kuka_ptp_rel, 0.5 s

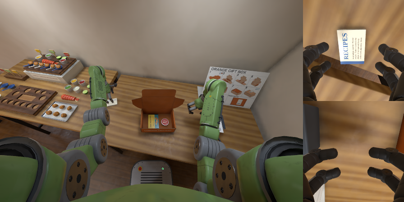R joints 19 -22 86 46 127 143 16, 464 -315 975, 0 5 -100, 1 100 5, 45, tips 18 -31 130, 18 31 130, -18 31 130, -18 -30 131. L joints 15 32 27 45 132 131 129, 619 341 945, -1 0 -100, -98 -21 1, 83, tips 18 49 146, 18 -49 147, -18 -49 146, -18 49 147. Torso joints 772. Base. Head 0 54. Camera 107 0 1609, 58 0 -82, 0 -100 0

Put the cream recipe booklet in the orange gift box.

R: GRIP(45.5)
L: PTP_REL {A1 0.11, A2 0.95, A3 -0.75, A4 -0.69, A5 0.52, A6 -0.53, A7 0.61}
L: GRIP(83.2)
